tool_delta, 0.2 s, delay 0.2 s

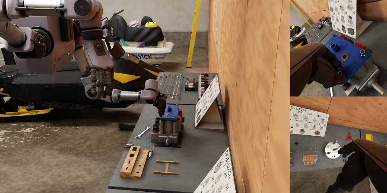R -161 301 1003, -36 89 29, 62 46 -64, 96, tips 15 -12 123, 26 105 124, 5 106 125, -16 106 122, -40 102 103. L 79 755 1823, 0 100 0, -41 0 -91, 5, tips 15 -36 124, 21 -55 125, 5 -56 126, -12 -42 56, -28 -39 51. Base. Camera 1753, -1 33 94, 100 2 0

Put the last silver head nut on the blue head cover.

R500500500t500500500 L499500504500500501495t501486495i500506498m500507497r500501500l500500500 B500500500
